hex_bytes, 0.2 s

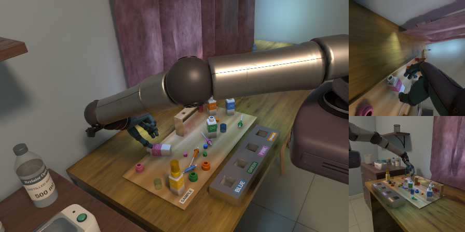R -132 564 741, 57 82 -10, 17 0 99, 46, tips 15 16 124, 24 77 125, 6 77 125, -10 40 66, -21 39 59. Base. Camera 635, -5 54 84, 100 9 0

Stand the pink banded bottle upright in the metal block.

87C8078BE800800800864800800800800800800800800800800800800800800800800800800
